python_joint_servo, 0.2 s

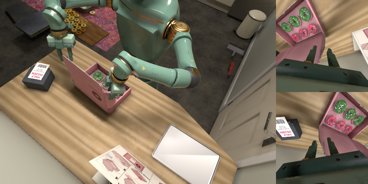R joints 105 31 -71 93 127 -116 62, 567 -111 220, 20 20 -96, -63 77 2, 35. L joints 107 43 -74 95 130 -112 49, 570 193 219, 20 -21 -96, 65 76 -3, 35. Torso joints 239. Base. Camera 832 487 873, -45 -27 -85, -62 78 8
right.servo_j([1.831, 0.544, -1.240, 1.631, 2.214, -2.026, 1.079])
right.gripper.move(0.035)
left.servo_j([1.859, 0.759, -1.283, 1.658, 2.268, -1.963, 0.861])
left.gripper.move(0.035)
torso.move(0.239)
base.move(0.000, 0.000, 0.000)

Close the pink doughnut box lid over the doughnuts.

right.servo_j([1.839, 0.564, -1.235, 1.651, 2.232, -2.031, 1.075])
left.servo_j([1.871, 0.777, -1.279, 1.676, 2.285, -1.973, 0.859])
